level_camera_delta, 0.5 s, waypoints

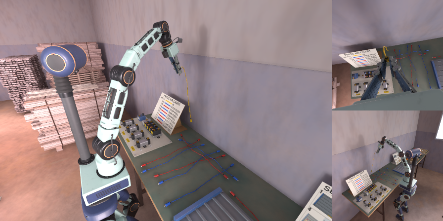R 78 205 1032, 38 88 28, 59 0 -81, 13. Base. Camera 818, -1 43 90, 100 2 0

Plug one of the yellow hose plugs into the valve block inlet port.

R500500500500500500487 B500499500
